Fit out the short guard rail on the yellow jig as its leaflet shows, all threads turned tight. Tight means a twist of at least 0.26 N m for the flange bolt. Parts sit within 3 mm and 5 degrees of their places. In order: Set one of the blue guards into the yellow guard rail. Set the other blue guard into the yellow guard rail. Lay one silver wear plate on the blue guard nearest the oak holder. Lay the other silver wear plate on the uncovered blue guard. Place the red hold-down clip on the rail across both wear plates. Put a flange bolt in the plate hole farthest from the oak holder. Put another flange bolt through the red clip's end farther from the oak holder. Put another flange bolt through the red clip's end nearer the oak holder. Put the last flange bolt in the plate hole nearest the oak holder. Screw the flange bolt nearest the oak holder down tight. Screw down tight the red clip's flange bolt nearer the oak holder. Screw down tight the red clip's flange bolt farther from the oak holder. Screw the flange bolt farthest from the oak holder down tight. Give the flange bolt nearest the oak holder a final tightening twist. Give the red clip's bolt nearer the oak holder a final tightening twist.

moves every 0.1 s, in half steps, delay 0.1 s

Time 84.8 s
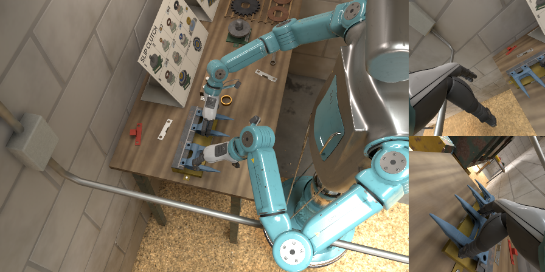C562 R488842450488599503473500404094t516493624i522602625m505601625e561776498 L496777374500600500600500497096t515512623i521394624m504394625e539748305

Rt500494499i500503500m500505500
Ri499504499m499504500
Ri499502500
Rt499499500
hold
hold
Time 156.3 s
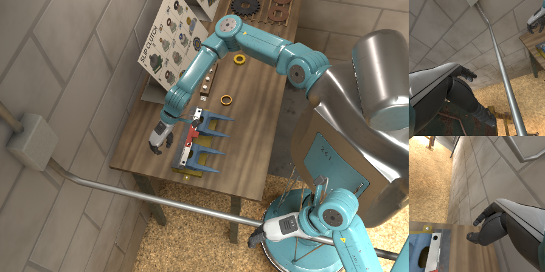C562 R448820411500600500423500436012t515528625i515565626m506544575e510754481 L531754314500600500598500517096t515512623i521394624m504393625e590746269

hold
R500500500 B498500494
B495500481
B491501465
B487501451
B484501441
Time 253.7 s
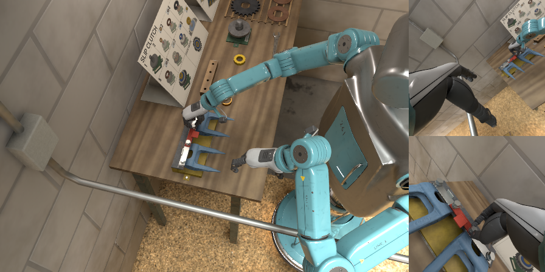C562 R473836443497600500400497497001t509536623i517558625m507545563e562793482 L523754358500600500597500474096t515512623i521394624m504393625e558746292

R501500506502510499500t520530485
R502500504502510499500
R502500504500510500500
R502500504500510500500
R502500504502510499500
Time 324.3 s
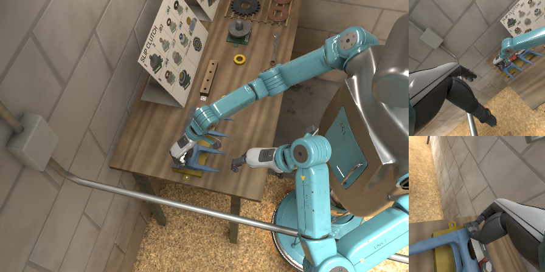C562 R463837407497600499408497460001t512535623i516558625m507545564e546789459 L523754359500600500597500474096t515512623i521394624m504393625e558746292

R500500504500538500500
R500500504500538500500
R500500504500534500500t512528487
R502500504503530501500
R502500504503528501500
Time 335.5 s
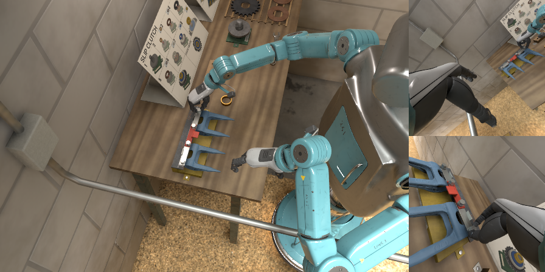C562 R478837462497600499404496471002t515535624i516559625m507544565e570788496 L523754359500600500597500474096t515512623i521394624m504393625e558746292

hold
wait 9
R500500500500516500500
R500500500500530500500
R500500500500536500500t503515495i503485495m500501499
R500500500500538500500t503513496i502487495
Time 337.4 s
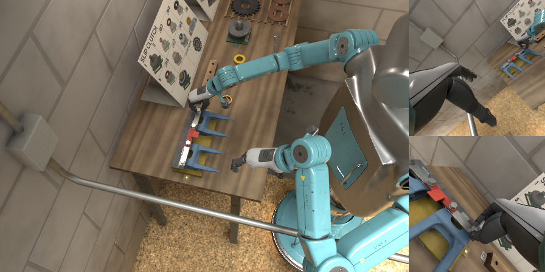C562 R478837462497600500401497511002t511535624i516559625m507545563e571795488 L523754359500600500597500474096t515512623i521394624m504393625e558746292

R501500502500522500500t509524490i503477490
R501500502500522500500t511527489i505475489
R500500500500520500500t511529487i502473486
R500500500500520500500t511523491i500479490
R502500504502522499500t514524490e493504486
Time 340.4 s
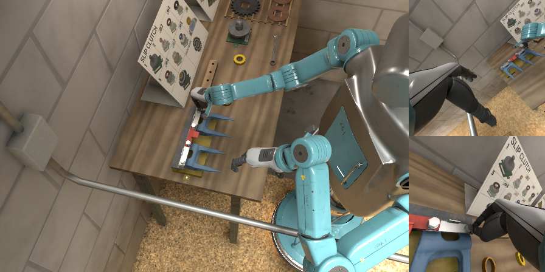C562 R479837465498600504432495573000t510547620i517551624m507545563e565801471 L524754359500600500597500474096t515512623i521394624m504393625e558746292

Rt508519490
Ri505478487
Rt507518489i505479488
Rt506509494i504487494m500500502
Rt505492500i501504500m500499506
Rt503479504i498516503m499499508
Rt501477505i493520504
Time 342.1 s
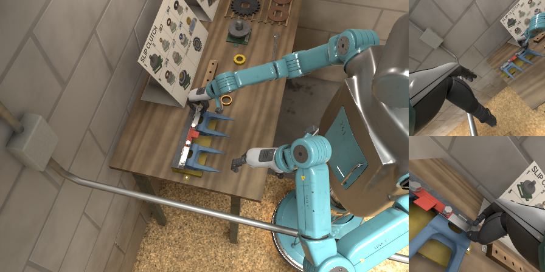C562 R478837462498600501403498525009t518531624i516566626m506544574e570797484 L524754359500600500597500474096t515512623i521394624m504393625e558746292

R502506504499442498500t496495501
R501506506499454498500
R501506506499468498500t495494501
R500506504499480498500t496494501
Rt498497500
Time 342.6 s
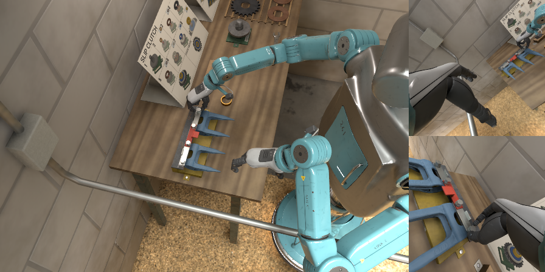C562 R478837463500600500403500476010t515530625i516566626m506544574e569789494 L523754359500600500597500474096t515512623i521394624m504393625e558746292

R500498500t500501499
Rt501503499
hold
hold
R501500497500498504500t501505500i500496500
R502500495499496507500
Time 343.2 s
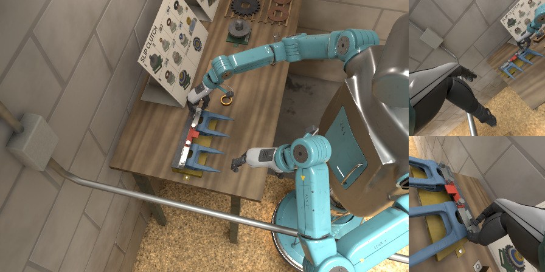C562 R478837463500600500404499473010t514529624i516566626m506544574e569789494 L523754359500600500597500474096t515512623i521394624m504393625e558746292

R501500497500496504500t501505500i500495500
Rt501505500i500495500
Rt501505500i501495500
Rt501507498i501494498
Ri501494497m500500498
Rt501511497i501490497m500500497
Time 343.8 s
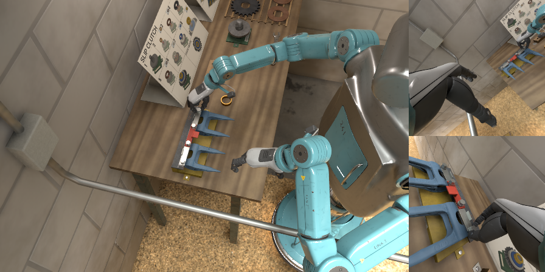C562 R478837462497600500405497470003t514533625i516560626m506544574e570789495 L524754359500600500597500474096t515512623i521394624m504393625e558746292

Rt501511497i501489497m500500497
Rt502512497i502488497m500500497
Rt502513496i502487496m500500497
Rt502514496i502486496m500500497
Rt502516495i502486495m500500497
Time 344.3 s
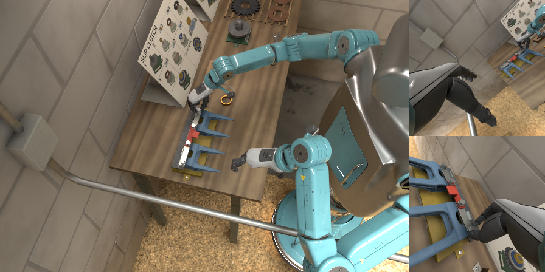C562 R478837462497600500405497471002t515534625i516559626m506544569e570789495 L524754359500600500597500474096t515512623i521394624m504393625e558746292

Rt502517495i503485495m500500497
hold
Rt502517494i503484494m500500497
Rt502519493i502482493m500500497
Rt502520492i502481492
Rt502520493i503481493m500501499
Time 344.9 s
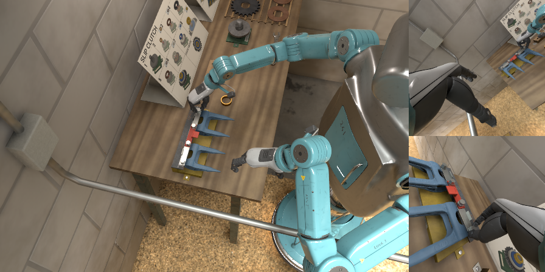C562 R478837462497600500404497471002t514535625i516559626m507544564e570789495 L524754359500600500597500474096t515512623i521394624m504393625e558746292

Rt502517494i503484494m500501499
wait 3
Rt503520493i503481493
Rt502517494i502484494
hold
hold
Rt501509498i501492498
Rt501500500i500499500
Rt500499500i500501500
Rt500499500i500501500
Rt500498500i500502500
Rt500498500i499503500
R500502500t501496499i500504499m500498503
Ri500503499m500499503
Rt501499499i500501499m500499507
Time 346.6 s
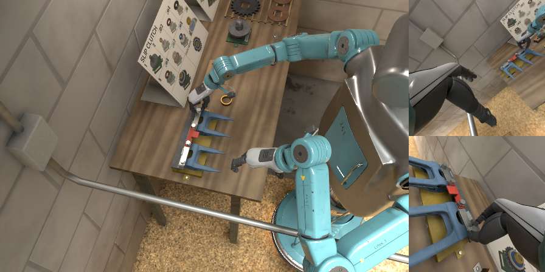C562 R478837462497600500405497470008t514530625i515563626m507545564e570789495 L523754359500600500597500474096t515512623i521394624m504393625e558746292

hold
Rt500501500
R500498500m500500502
R500496500m500500502
Rm500500502
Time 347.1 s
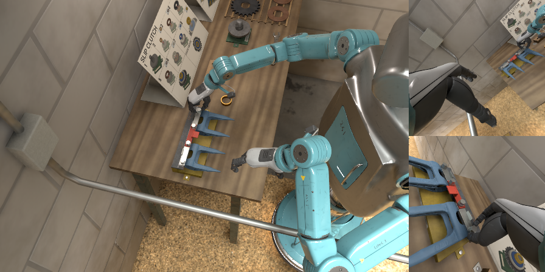C562 R478837462497600500405497470010t515529624i515564625m507543571e570789495 L523754359500600500597500474096t515512623i521394624m504393625e558746292

Rm500500502
Rm499500502
hold
Rt500504500i500496500
hold
Ri500496500
Rt500503500i500496500
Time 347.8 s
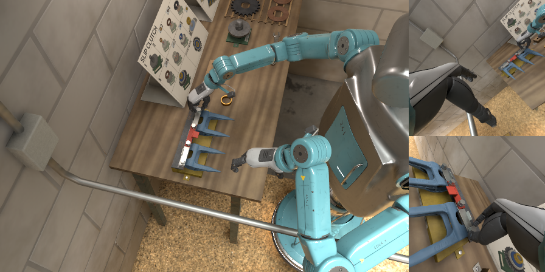C562 R478837462497600500405497470005t515532624i515562625m506543574e570789495 L523754359500600500597500474096t515512623i521394624m504393625e558746292

Rt500499500i500499500
Rt501510497i502490497m500500499
Rt503522492i504479491m500500497
Rt503529487i505472486
Rm500500497
Rt503528487i504472486m500500497
Rt503528488m500500497
Rm501500497
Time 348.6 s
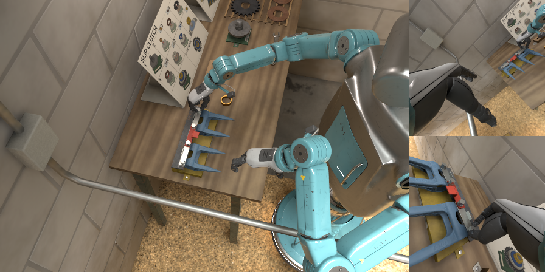C562 R478837462497600500404497471001t515535624i517559625m506543569e570789495 L523754359500600500597500474096t515512623i521394624m504393625e558746292

hold
Rm500500497
R499500498500502500500
R499500498500514500500m500500497
R501500497500528500500
R499500498500536500500
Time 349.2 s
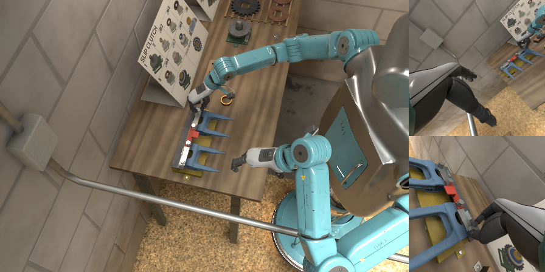C562 R478837462497600500403497478001t515535624i517559625m506544564e570790494 L524754359500600500597500474096t515512623i521394624m504393625e558746292

R500500500500538500500t505528487m500501499
R500500500500534500500
R500500500500530500500
R500500500500526500500t509528488
R498500501500522500500
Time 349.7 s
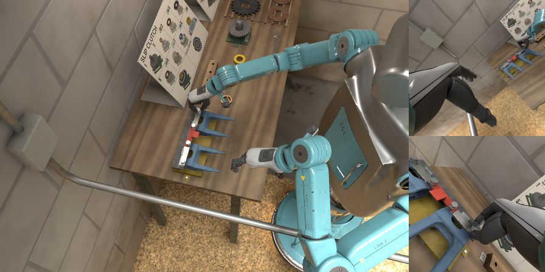C562 R478837462497600501400497509000t511536623i518558625m507544563e571795488 L523754359500600500597500474096t515512623i521394624m504393625e558746292

R498500501500522500500
R501500502501522502500t511528487i503474487m500501500
R501500502501520502500
R501500502502520499500t513528487
R501500502502522499500
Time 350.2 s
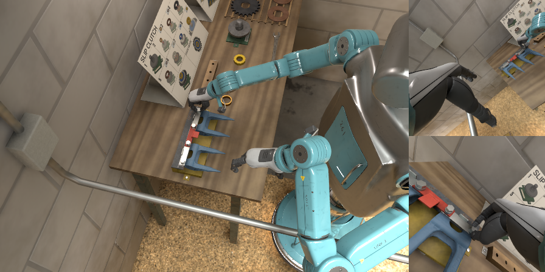C562 R478837462496600501404496528001t509536623i517558625m507545563e571798483 L523754358500600500597500474096t515512623i521394624m504393625e558746292

R502500504500522500500t516528487
R502500504500522500500
R502500504502522499500
R502500504502518499500t519529487e491500491
R502500504502512499500
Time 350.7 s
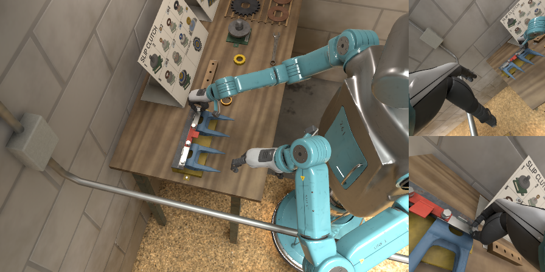C562 R478837462497600502411496545000t507536623i517557625m507545563e569800478 L523754358500600500597500474096t515512623i521394624m504393625e558746292

R503500505500508500500
R503500505499508498500t521529486
R503500505501508497500
R503500505502510499500t522530486i503476488
R503500505500510500500
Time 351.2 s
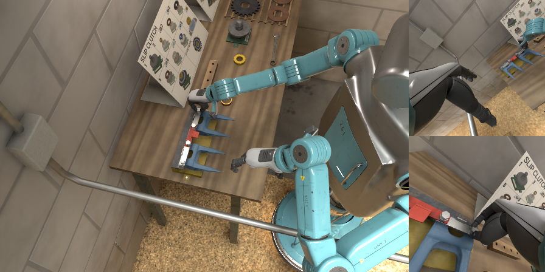C562 R478837462497600502414496551000t507536623i518557625m507545563e568800476 L523754358500600500597500474096t515512623i521394624m504393625e558746292

R502500504500510500500
R502500504502508499500
R502500504502508499500
R502500504500510500500
R502500504499510498500
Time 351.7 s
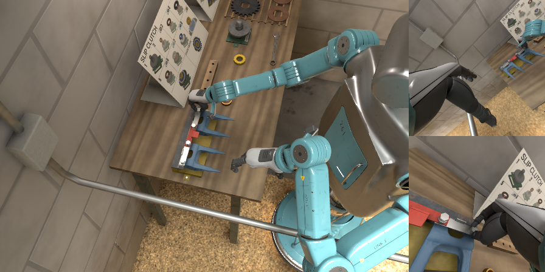C562 R478837462497600502417496556000t507536623i519557624m507545563e567800475 L523754359500600500597500474096t515512623i521394624m504393625e558746292

R502500504501514497500
R502500504502520499500t523530486i503475488
R504500503500524500500
R504500503500522500500
R501500502500496500500i504477489
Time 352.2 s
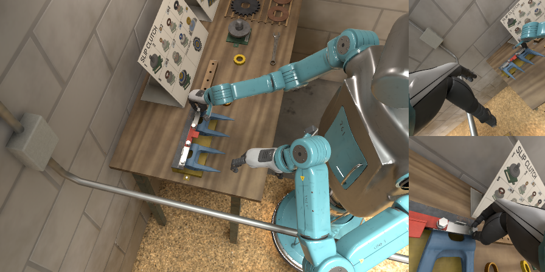C562 R477837462497600502426496568000t505536623i517556624m507545563e565801471 L523754358500600500597500474096t515512623i521394624m504393625e558746292

hold
hold
Ri505479490
hold
R500500500500500500500
hold
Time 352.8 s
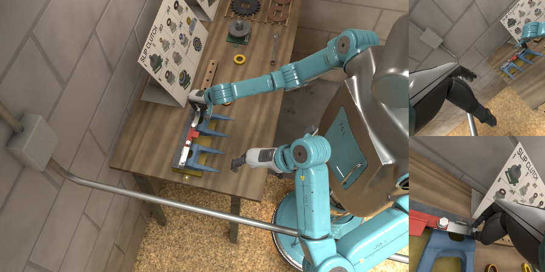C562 R477837461497600502423496564000t504536623i516556624m507545563e566801471 L523754359500600500597500474096t515512623i521394624m504393625e558746292

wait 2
Rt519529488i504481491
Rt511513497i501491497
Rt500499500i500501500
Rt501499500
Rt502498500i500502500
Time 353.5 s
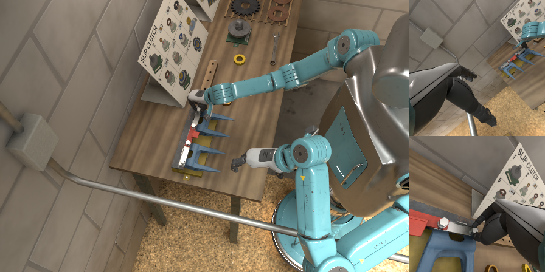C562 R477837461497600502423496564002t502534623i516557624m507545563e566801471 L523754359500600500597500474096t515512623i521394624m504393625e558746292

Rt502498500i499502500
Rt502497500i499503500
Rt507494501i499506500m500498503
Rt511494502i499507501m500499504
Rt513495502i500504501m500500505
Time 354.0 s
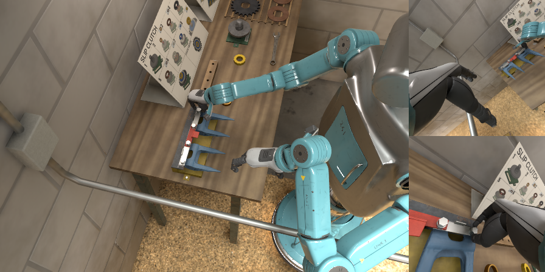C562 R477837462497600502423496564008t507530623i515563625m507544565e566801471 L524754359500600500597500474096t515512623i521394624m504393625e558746292

R502500499t511497501i500500501m500500504
R503490501500502500500t507498501m500498505
R503476501i500499500m500498504
R498468496502492499500t498501500m500499503
R497468490502478499500t496502500m500500502
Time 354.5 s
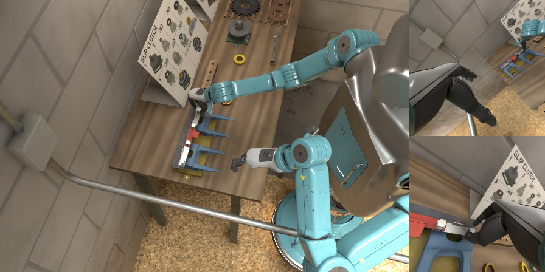C562 R477834461497600502424496564012t520526625i515565626m507542572e565800471 L523754359500600500597500474096t515512623i521394624m504393625e558746292

R496478482499462498500t496502500
R495492476499452498500m499501501
R494498474499446498500m499501501
R493500472499442498500
R493500472499442498500m500501501
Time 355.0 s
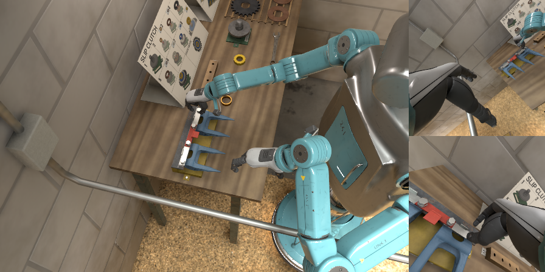C562 R476830456498600501404497529011t516528625i515565626m506543573e566798477 L524754359500600500597500474096t515512623i521394624m504393625e558746292

R493500472499442498500t499500500
R493500472499442498500
R491500473499442498500
R491500473499446498500
R494500474499450498500
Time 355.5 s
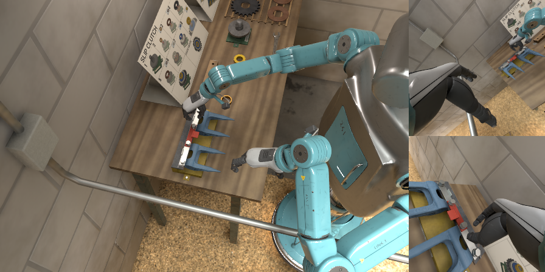C562 R474830448499600500403499475011t515528625i515565626m506544574e563793484 L524754359500600500597500474096t515512623i521394624m504393625e558746292

R495510480499460498500
R497526488500474500500
R499532494500486500500
R501524497
R500514500
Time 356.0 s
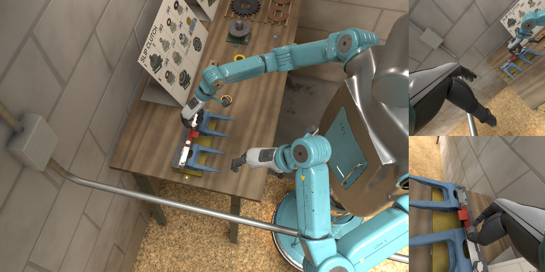C562 R473835444500600500413500450011t515528625i515565626m506544574e560790484 L523754359500600500597500474096t515512623i521394624m504393625e558746292

R500506500
hold
hold
R502500499497496504500t500504500i500495500
R504500498495494504500t500506500i500493500
R503498501497496504500i500493500
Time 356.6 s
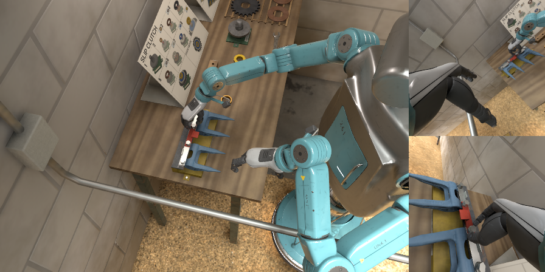C562 R473836444499600499414499449010t515529625i515564626m506544574e560791484 L523754359500600500597500474096t515512623i521394624m504393625e558746292

Rt500505500i500498500
R500500500t500505500i500498499
Rt501506498i502490497
Rt502517493i504478492m500500497
Rt503527488i506468486
R502500499500502500500t503529486i506467483m500500497
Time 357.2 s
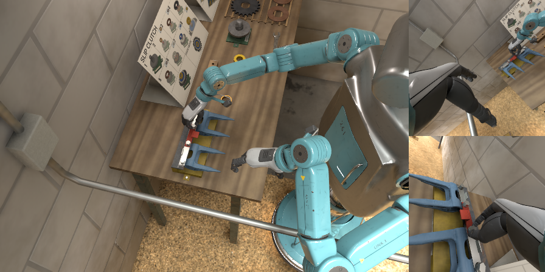C562 R473836444497600498415497448001t515535624i516559626m506544573e561791485 L523754359500600500597500474096t515512623i521394624m504393625e558746292

R502500499500516500500i506468484m500500497
R502500499500530500500m500500497
R502500499500536500500m500500497
R501500502500536500500t505529487m500500497
R501500502500534500500
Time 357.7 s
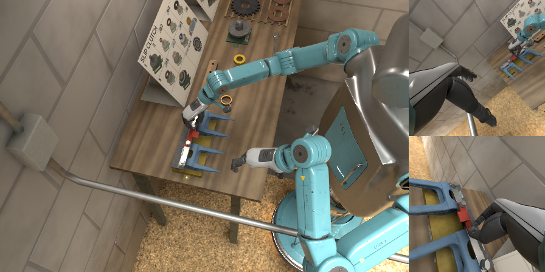C562 R473836444497600498406496467001t512536624i516559626m506544568e563793483 L523754359500600500597500474096t515512623i521394624m504393625e558746292

R501500502502530499500t508529487m500500497
R501500502502526499500
R500500504502522499500t510529487m500500497
R500500504502522499500
R502500504502522499500
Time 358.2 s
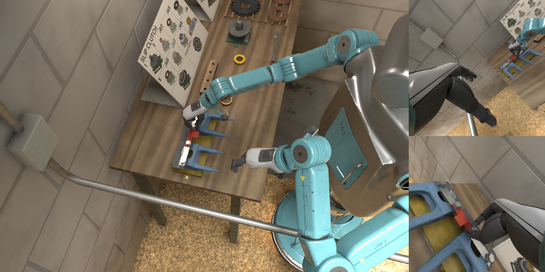C562 R473836443497600499400497491000t510536623i516558626m506544564e564797478 L523754358500600500597500474096t515512623i521394624m504393625e558746292

R502500504500522500500t513529487m500501499
R501500506500522500500
R501500506502520499500
R503500505502522499500t515530487i505470485
R503500505502522499500
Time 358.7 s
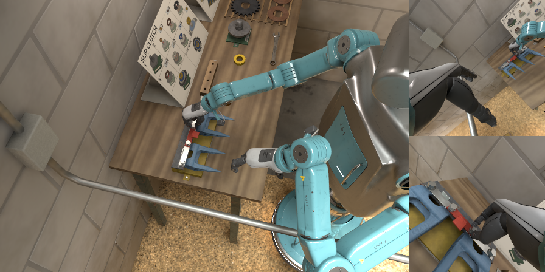C562 R473836443496600500401497510000t508536623i517558626m506545563e564799473 L523754358500600500597500474096t515512623i521394624m504393625e558746292

R503500505502522499500t517530486
R503500505502516499500
R503500505502512499500t519530486
R503500505502510499500
R503500505501508497500t521530486
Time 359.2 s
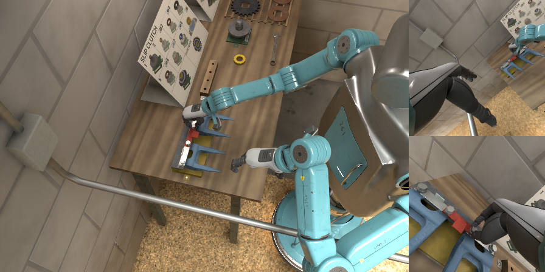C562 R473836443496600500403496525000t507536623i518557626m506545563e564801469 L523754358500600500597500474096t515512623i521394624m504393625e558746292

R503500507501508497500
R503500507502508499500
R503500505502508499500t522531485
R503500505502508499500
R503500505502510499500
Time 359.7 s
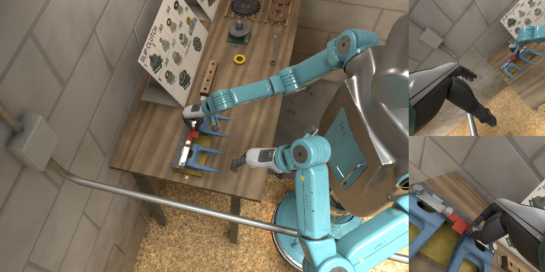C562 R473836443496600500405496530000t507536623i518557626m506545563e564801467 L523754358500600500597500474096t515512623i521394624m504393625e558746292

R503500505501510497500
R503500505501508497500
R504500505502508499500
R504500505502510499500
R503500505502510499500
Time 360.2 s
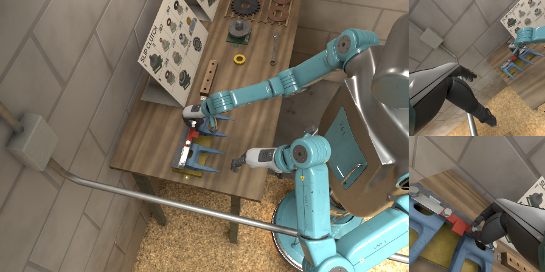C562 R473836443496600501407496537000t507536623i518557626m506545563e563801465 L523754359500600500597500474096t515512623i521394624m504393625e558746292

R503500505501508497500
R504500505501508497500
R504500505502510499500
R504500505502510499500
R504500505501514497500
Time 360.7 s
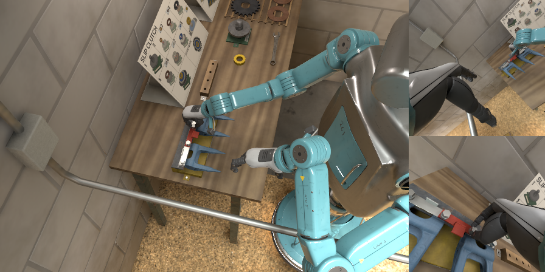C562 R473836443496600501410496543000t507536623i518557626m506545563e563801463 L523754359500600500597500474096t515512623i521394624m504393625e558746292

R504500505501520497500
R505500506502518499500
R501500502500494500500
Rt495514493i505473485
Rt490505498i505475486
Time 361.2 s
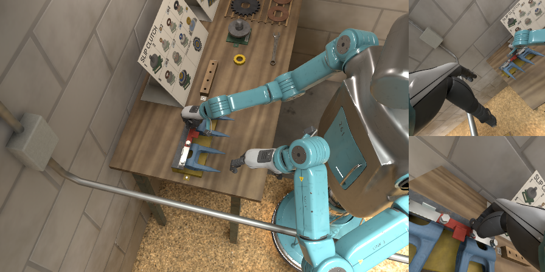C562 R471836443496600501412496547000t529559614i517550624m506545563e562801461 L523754358500600500597500474096t515512623i521394624m504393625e558746292

Ri505476487
hold
R503498501500500500500
hold
Ri504477486
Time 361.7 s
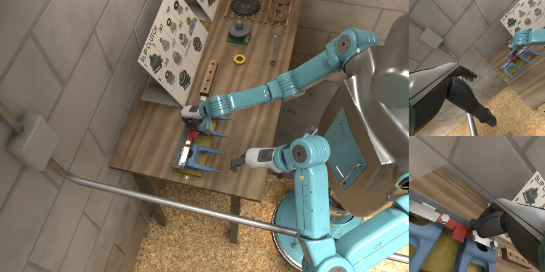C562 R471836443495600501412495547000t527557615i517549623m506545563e562801461 L523754359500600500597500474096t515512623i521394624m504393625e558746292

Rt492505498i504478486
Ri504479486
R503498501500500500500t492505498
Rt493505498i503481488
Ri502483490
Rt493505497i501484490
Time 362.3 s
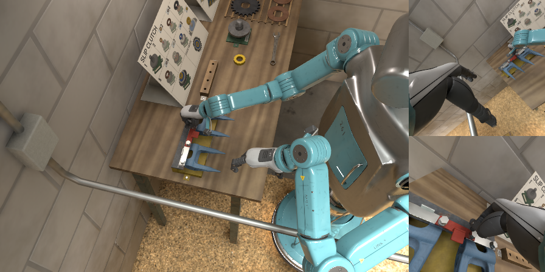C562 R470835443494600500412495548000t529557616i518545621m506545563e561801461 L523754359500600500597500474096t515512623i521394624m504393625e558746292

R500500500500500500500
R500500500t493505497i500484491
Rt493505496i498485492
hold
Rt493506495i497486492
Rt498504497i495489494
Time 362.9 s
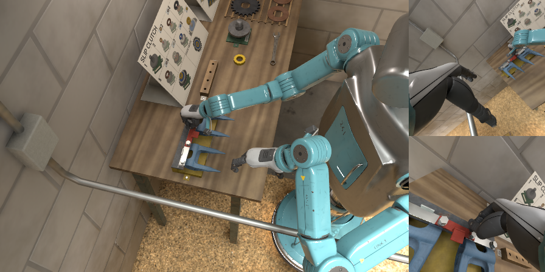C562 R471835443494600500412495548000t531553616i521542620m506545563e561801461 L523754359500600500597500474096t515512623i521394624m504393625e558746292

Rt496493502i493501501m500499505
Rt494479506i490519507m500500507
Rt493474506i490526507m500499509
Rt495478505i491527505m500499507
Rt496488503i495512501
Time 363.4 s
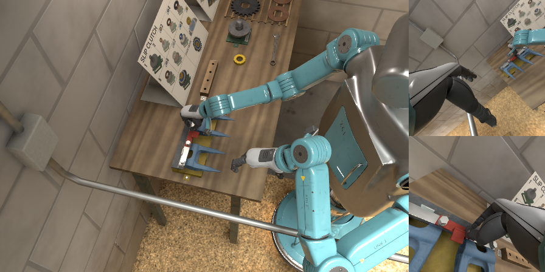C562 R470835443494600501412494548003t528535620i515562628m506544571e561801461 L523754359500600500597500474096t515512623i521394624m504393625e558746292

Rt492489504i496503499
Rt488489504
Rt485488504i496499499
Rt490495502i496500500
Rt499502500i496499500
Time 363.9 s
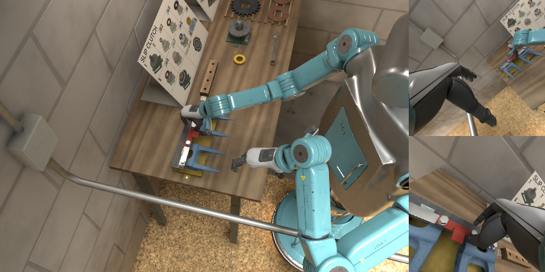C562 R471835443494600500412495548019t515523624i514569628m506544574e561801461 L524754359500600500597500474096t515512623i521394624m504393625e558746292

Rt503504500i496501500
Rt503504500
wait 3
Rt500502500
hold
Rt499502500
Rt499502500
hold
Rt499503499
hold
hold
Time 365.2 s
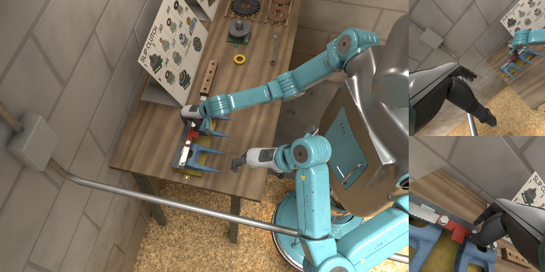C562 R471835443494600500412495548014t515527624i514570629m506544574e561801461 L524754359500600500597500474096t515512623i521394624m504393625e558746292

hold
hold
Rt500503500
hold
hold
hold
hold
Rt500503499
hold
Rt500504499
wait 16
R503492501501498497500
R512480501502498495500
R520466508500496496500t500504499
R527456518499494498500t500499500
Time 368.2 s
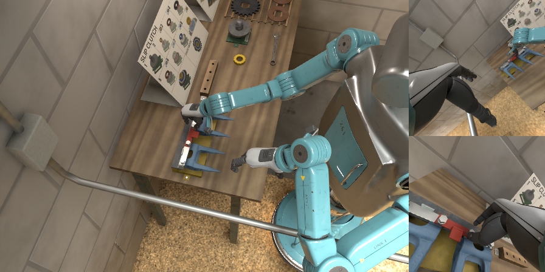C562 R472832443496600501412496547011t515530624i514569629m506544574e561801461 L523754359500600500597500474096t515512623i521394624m504393625e558746292

R541458538500490500500t500497500
R557470559501484497500t500497501
R570480575500480496500
R575482582499478498500
R578482583499478498500
